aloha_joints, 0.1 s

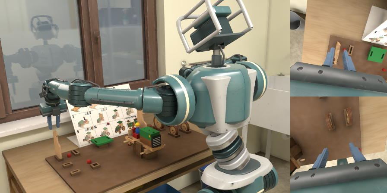R joints 99 49 -99 122 94 -84 72, 379 -170 164, 0 0 -100, 1 -100 0, 62. L joints 100 51 -106 55 99 -73 3, 607 465 181, 24 0 -97, 1 -100 0, 25. Torso joints 352. Base. Camera -710 852 640, 79 -55 -25, -58 -81 -4
[1.738, 0.895, -1.844, 0.960, 1.726, -1.272, 0.054, 0.23, 1.729, 0.850, -1.733, 2.121, 1.635, -1.475, 1.253, 0.57, 0.352, 0.000, 0.000, 0.000]

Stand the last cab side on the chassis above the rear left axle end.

[1.730, 0.896, -1.845, 0.964, 1.722, -1.262, 0.059, 0.23, 1.728, 0.849, -1.733, 2.120, 1.636, -1.475, 1.253, 0.57, 0.352, 0.000, 0.000, 0.000]
